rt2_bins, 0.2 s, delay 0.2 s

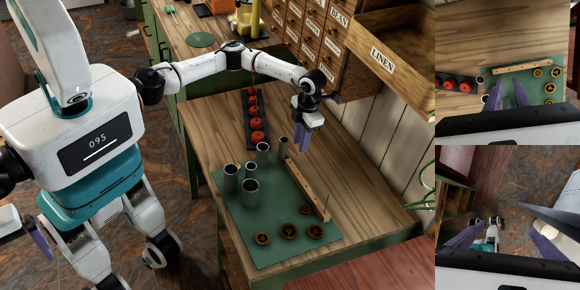R 300 -310 397, -1 0 -100, -22 -97 0, 128. L 409 558 188, -1 0 -100, 89 -45 -1, 30. Base. Camera 852 -265 1128, -49 48 -72, 71 70 -2

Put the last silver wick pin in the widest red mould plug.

0 128 128 128 128 128 128 0 163 114 124 128 128 128 196 128 128 128
